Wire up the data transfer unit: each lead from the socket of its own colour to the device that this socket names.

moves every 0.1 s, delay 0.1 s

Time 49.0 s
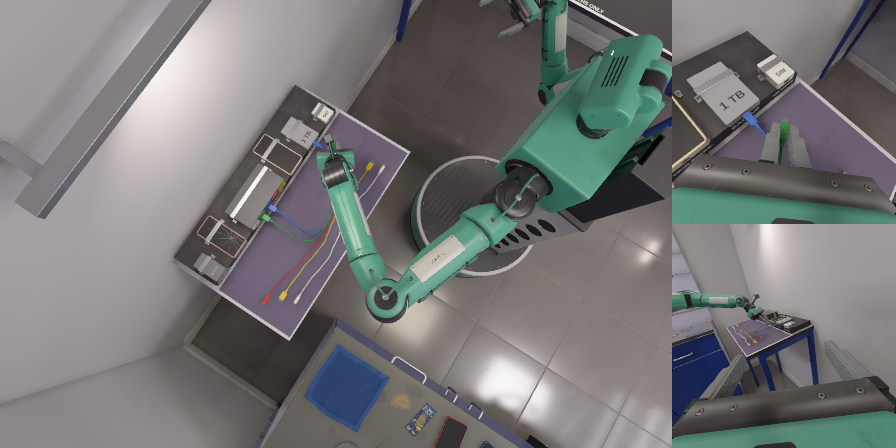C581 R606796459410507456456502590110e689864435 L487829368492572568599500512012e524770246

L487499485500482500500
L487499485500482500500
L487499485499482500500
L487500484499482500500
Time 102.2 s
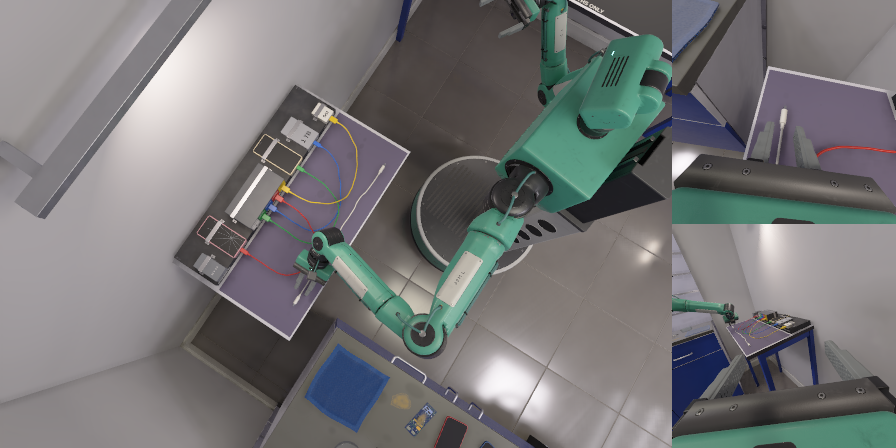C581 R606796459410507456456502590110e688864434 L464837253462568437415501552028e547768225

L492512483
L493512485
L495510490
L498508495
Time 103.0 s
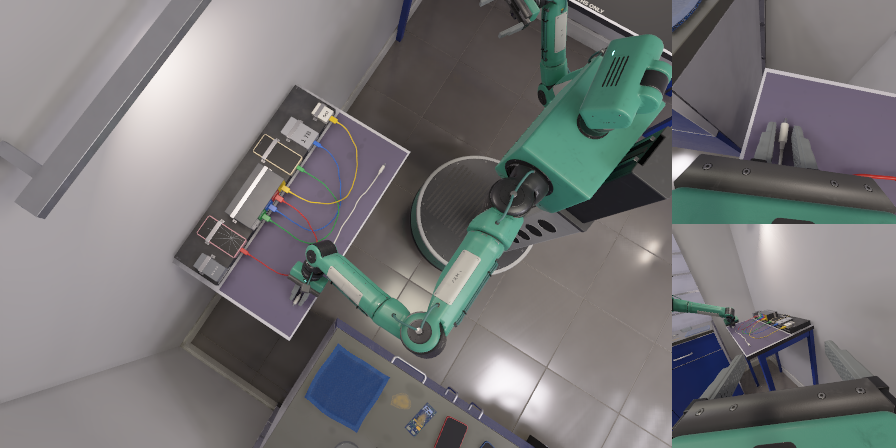C581 R607796459410507456456502590110e688864434 L459845244462567437415501552023e545768226

L501500500500500500477
hold
hold
hold
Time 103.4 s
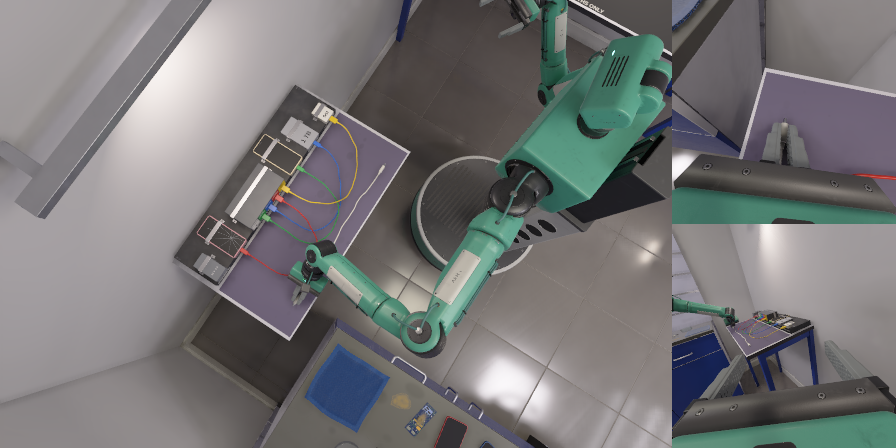C581 R606796459410507456456502590110e688864434 L459845244462567437415500552009e545768226

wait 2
L502490504500502500500
L501482508500505500500
L494484508500510501500
L486490507499515501500
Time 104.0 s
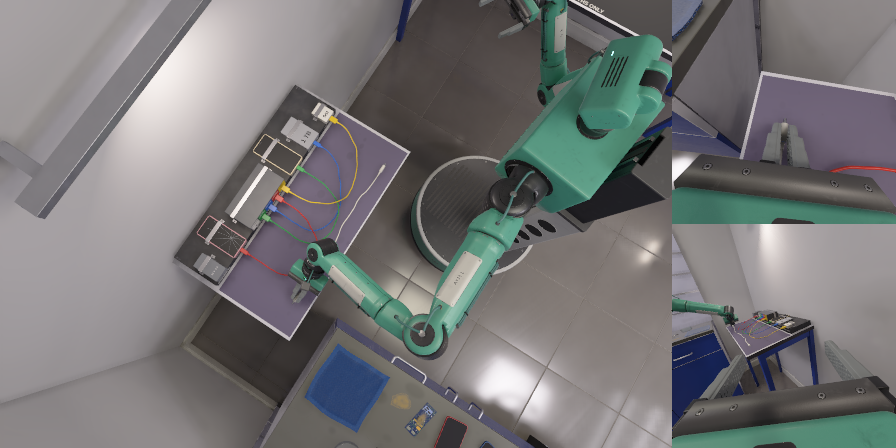C581 R606796458410507456456502590110e688864434 L459841247458568439418500557009e547767225

L482494505499518500500
L481495504500518500500
L482495504501518500500e507502495
L482495505500519500500
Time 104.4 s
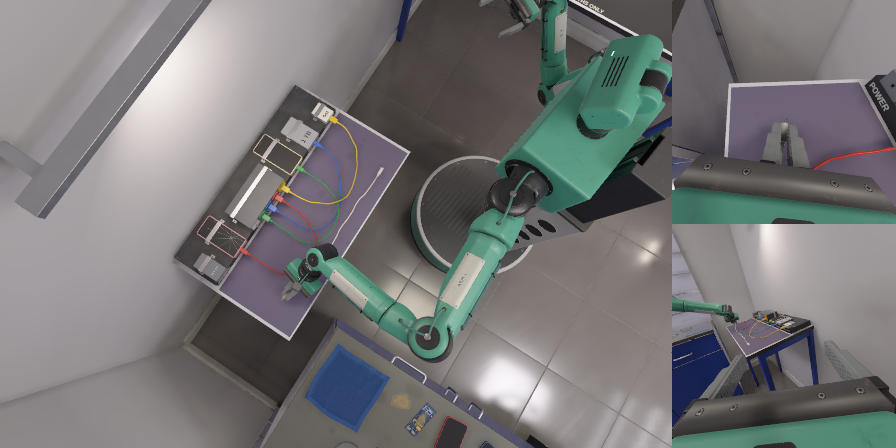C581 R606796459410507456456502590110e688864434 L451839249444567452435501576009e550766223

L481495505500519501500
L482495504500518501500
L482495504500518500500
L482495505500518500500
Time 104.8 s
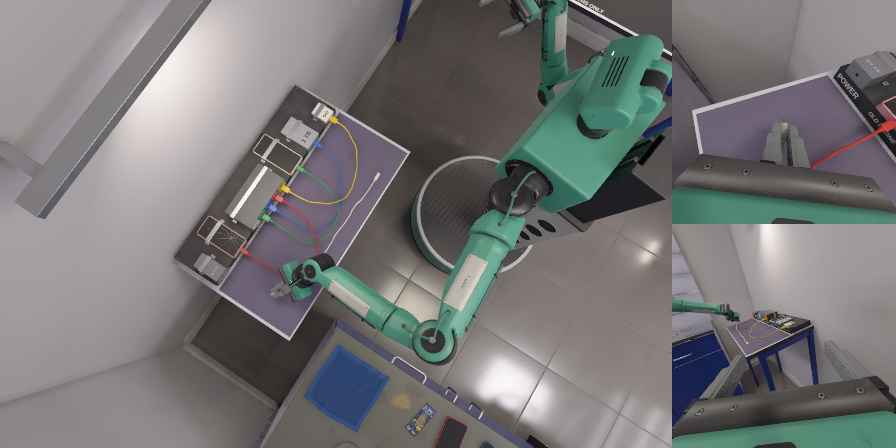C581 R606796459410507456456502590110e688864434 L442838250433567469459501591009e552766222

L482495505501518500500
L483495505501518500500
L482494505500519501500
L483495505500519500500
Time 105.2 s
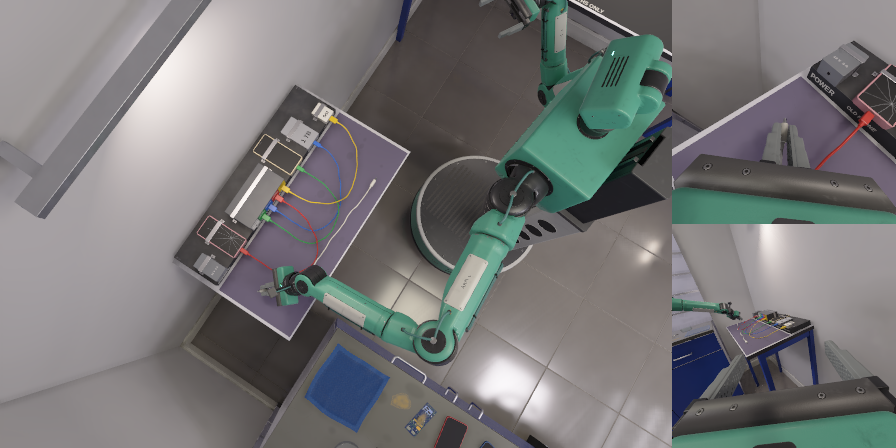C581 R606796459410507456456502590110e688864434 L433836253427568490486500599009e552765222

L483496505500518500500
L483495505500518500500
L484495504500518500500
L484495504500517500500
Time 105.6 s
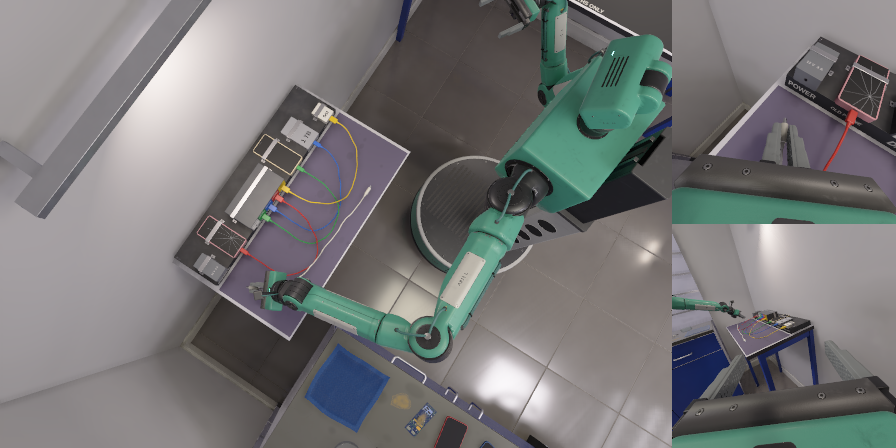C581 R606796459410507456456502590110e688864434 L425835255428568510514500599009e549764224

L484495504500517501500
L484496505500518501500
L483496505500518500500
L483496507500517500500
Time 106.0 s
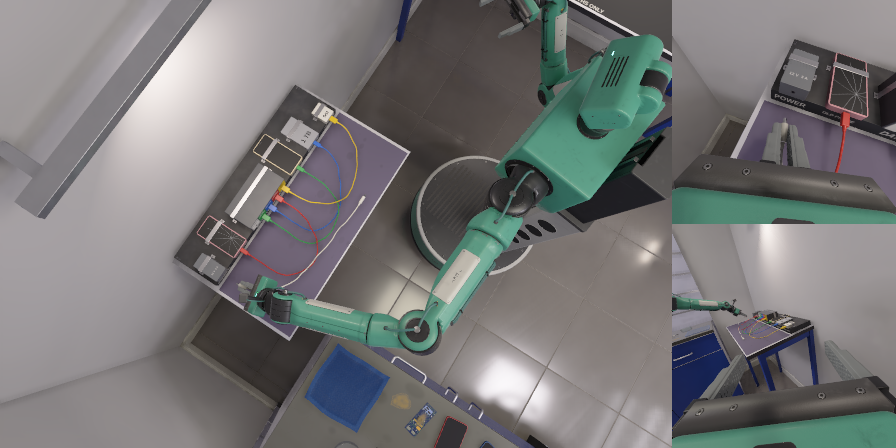C581 R606796458410507456456502590110e688864434 L417834256433568529540500592009e543767227

L484499509499512501500
L486503509499506501500
L492502506
hold
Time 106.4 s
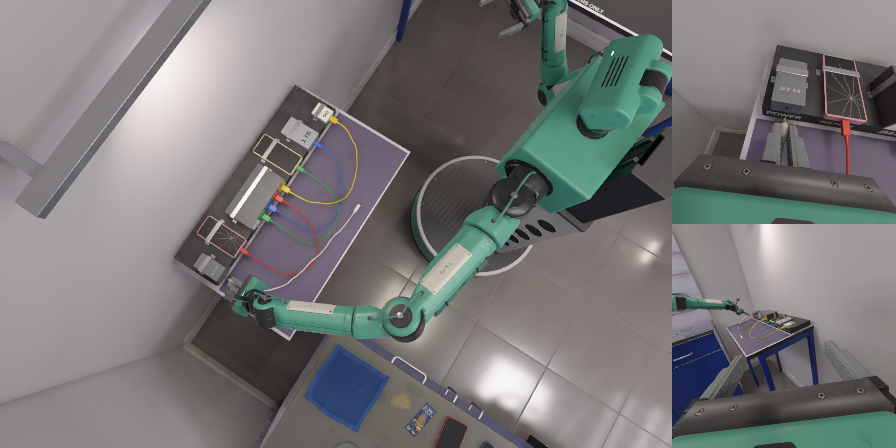C581 R606796459410507456456502590110e688864434 L409835260438568539553500585009e534770235

hold
hold
hold
L499499502
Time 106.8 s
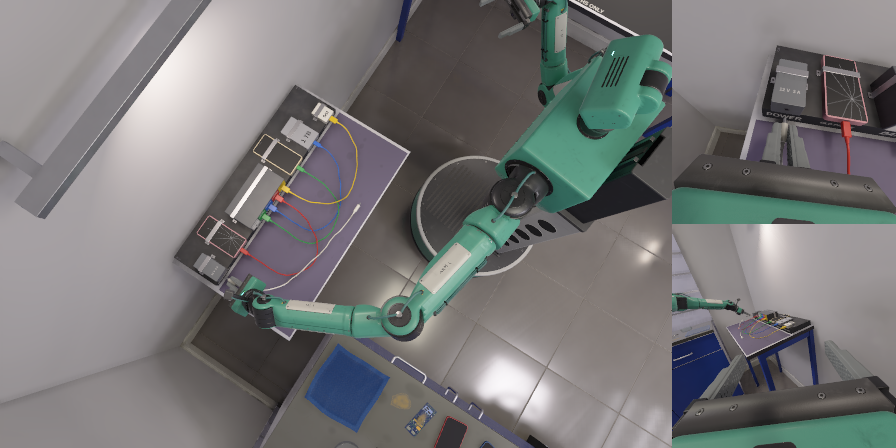C581 R607796458410507456456502590110e689864434 L409835259438568539553500585009e533770236

L497499504
L497498504
L497498503
L497498502
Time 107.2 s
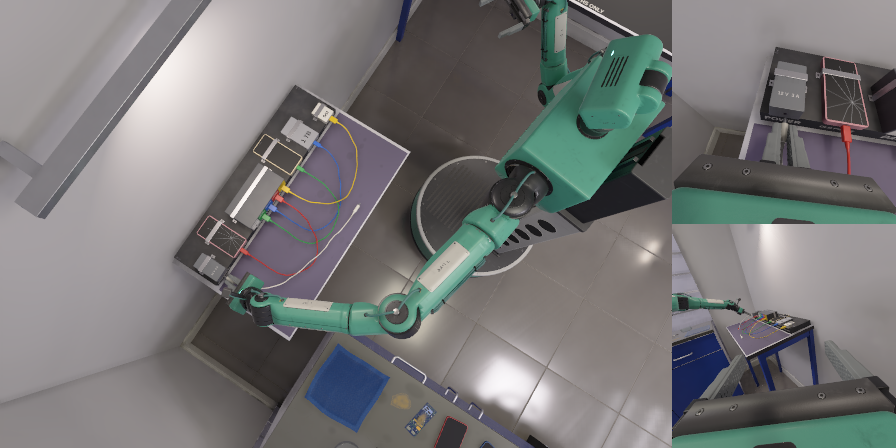C581 R606796459410507456456502590110e689864434 L408835261438568539553500585009e532770237

L498498502
L497498503
L496498504500501500500
L495498504
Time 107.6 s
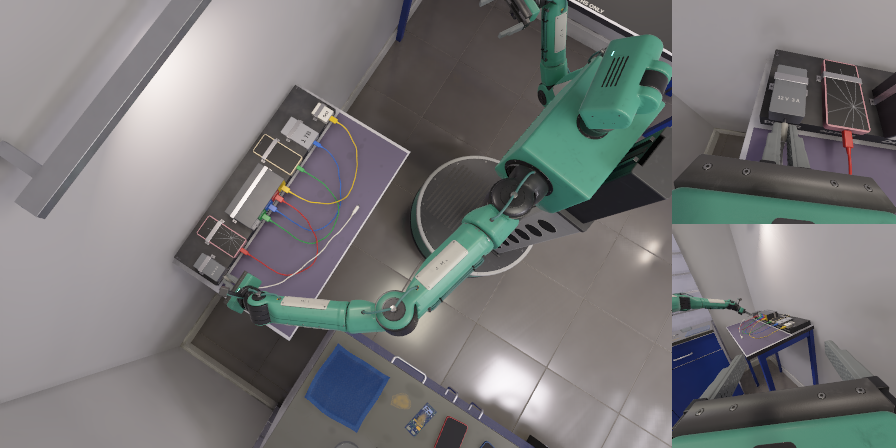C581 R606796458410507456456502590110e688864434 L406835262438568539553500585009e530771239

L493498505
L493499505
L493499505
L496499504
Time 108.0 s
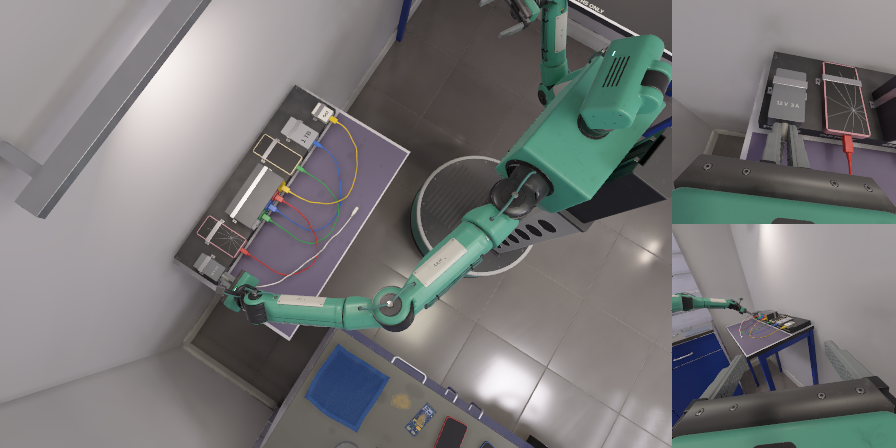C581 R607796458410507456456502590110e688864434 L404835263439569539554500584009e528771241

hold
hold
L498499502
L501499500
L502499500
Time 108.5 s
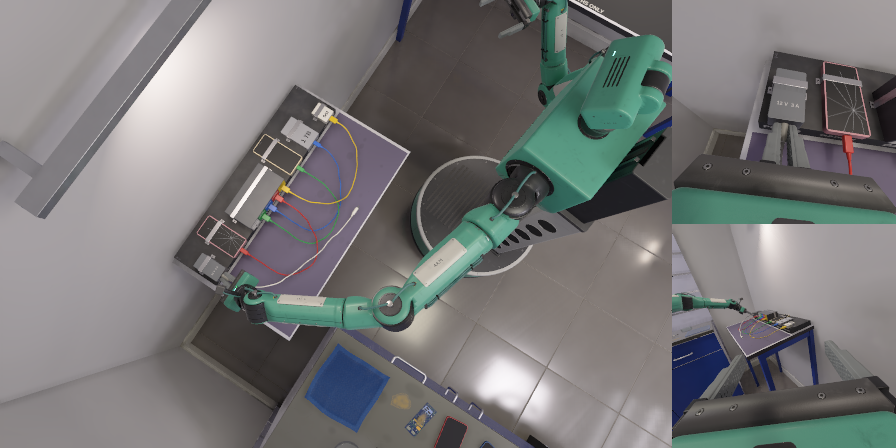C581 R606796459410507456456502590110e688864434 L404835263439569539554500584009e527771241

L503498500
hold
hold
L502498501500500500519
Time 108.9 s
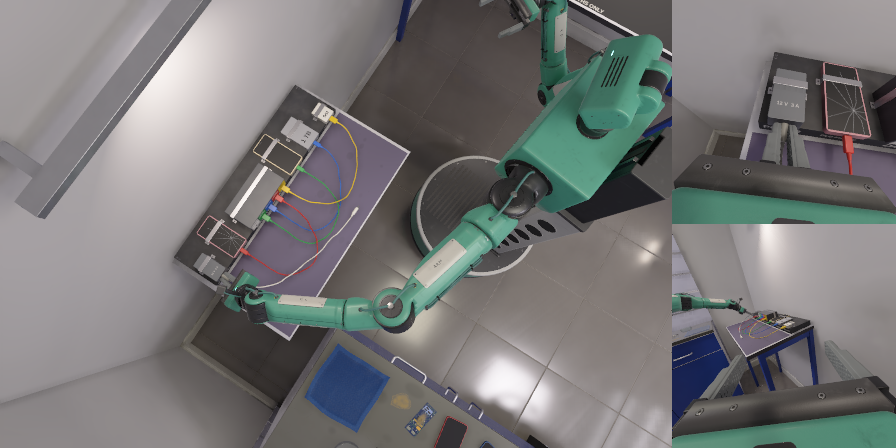C581 R606796459410507456456502590110e688864434 L404835263438568539553500585009e528771240

hold
L501498500
L502496499
L509489497500501500500
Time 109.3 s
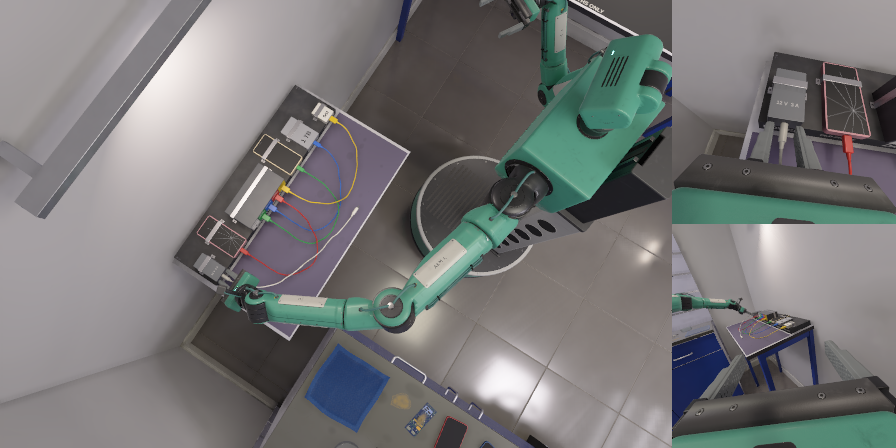C581 R606796459410507456456502590110e688864434 L404835263438568539553500585028e528771240

L517482497500503500500
L528485504500509500500
L535491513500515500500
L538497518499518500500
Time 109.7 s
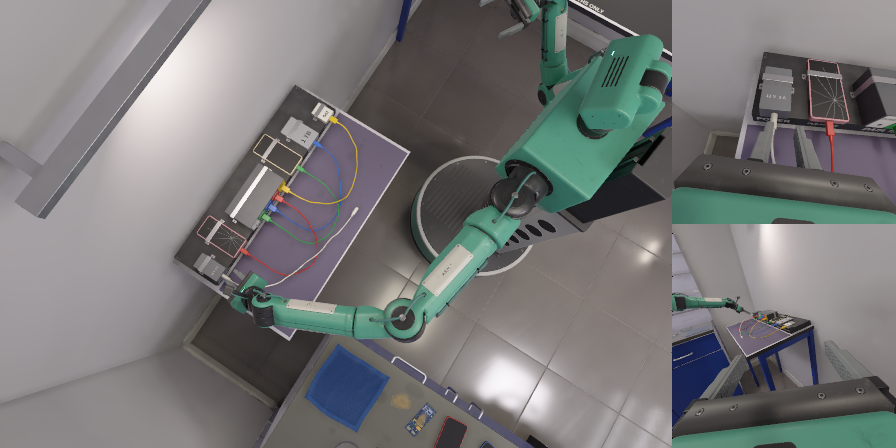C581 R607796458410507456456502590110e689864434 L413829264442568545561500579028e535770234

Re498500500 L538501521499519500500e516502487
L539501521500519499500
L539501521500519499500
L539502520499519500500
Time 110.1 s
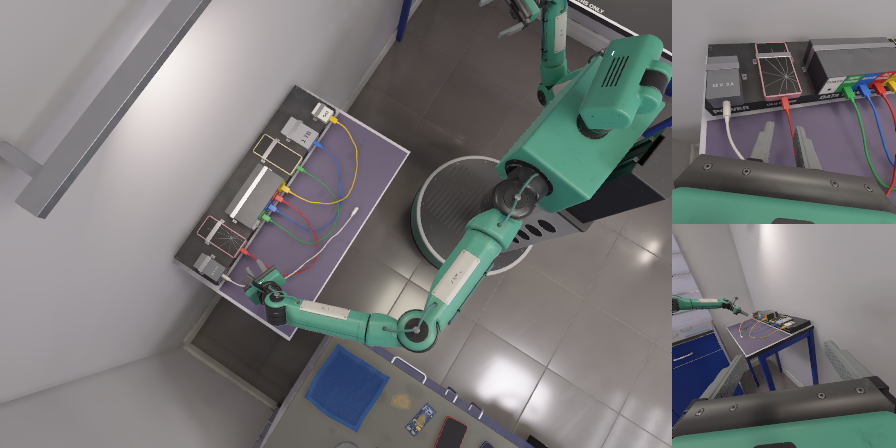C581 R606796459410507456456502590110e688864434 L430830273457569558581501559028e542770228

L539501521499519500500
L539501521499519499500
L539501520499519499500
L539501520499519500500
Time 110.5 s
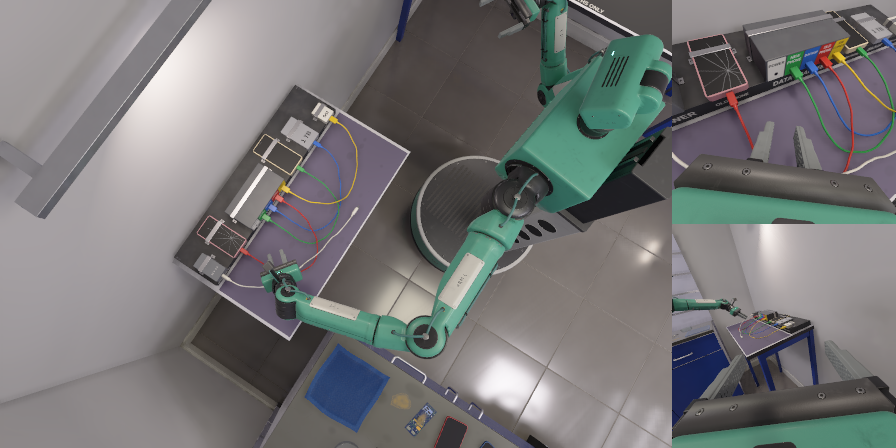C581 R606796459410507456456502590110e688864434 L444831281472570566593501537028e548769225

L539501520500519500500e505502498
L539501519500519499500e504504498
L538501519499519499500
L538501519499519500500
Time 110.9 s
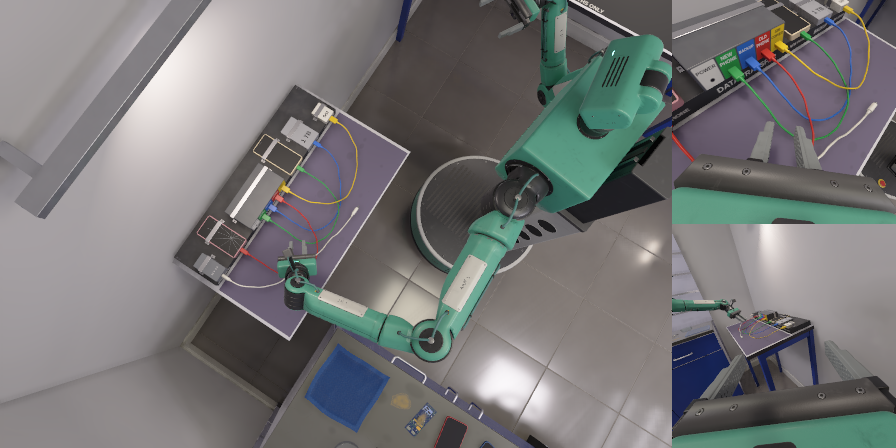C581 R606796458410507456456502590110e688864434 L463832291495571570600501506028e551770223

L539502519499519500500
L539501518499519499500
L538501518499518499500
L538501519499518500500
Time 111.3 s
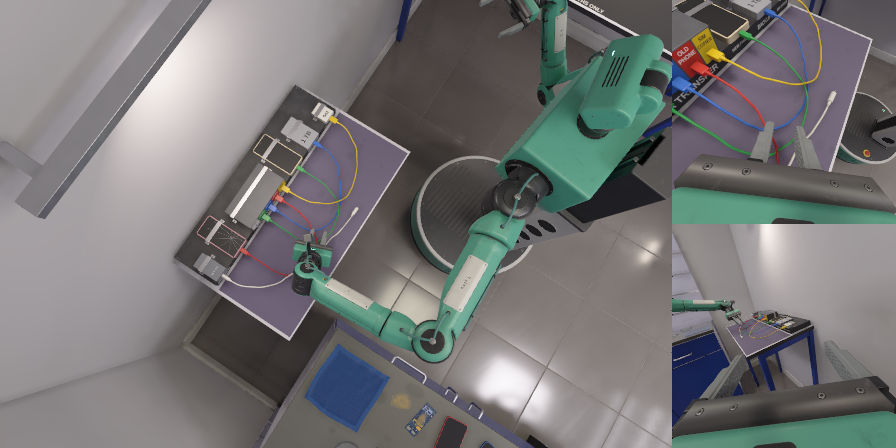C581 R606796459410507456456502590110e688864434 L479833299516572568597500477028e552769222

L538501519499519500500e497502503
L537502518499518499500e495503504
L534503516499516499500
L526506514500512500500
